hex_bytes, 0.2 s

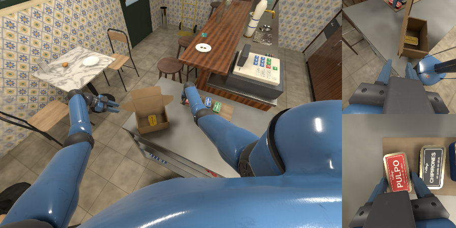R 139 805 677, 8 95 31, 97 0 -24, 69. L -355 663 484, 69 71 16, 24 -1 -97, 40. Base. Head -17 57. Camera 834, 0 83 55, 100 0 0

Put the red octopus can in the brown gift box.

8007FF80680080080084F800800800800800800939800800800800800
